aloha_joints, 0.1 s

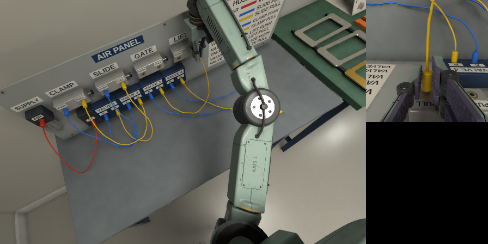R joints 46 112 -77 44 97 -113 1, 812 -240 230, 3 0 -100, -1 100 0, 13. Torso joints 601. Base. Camera 338 38 753, 42 -15 -89, -48 -88 -8
[0.811, 1.956, -1.341, 0.772, 1.691, -1.970, 0.022, 0.11, 0.601, 0.000, 0.000, 0.000]

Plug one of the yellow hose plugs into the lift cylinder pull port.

[0.755, 1.959, -1.360, 0.682, 1.664, -1.965, -0.019, 0.00, 0.601, 0.000, 0.000, 0.000]
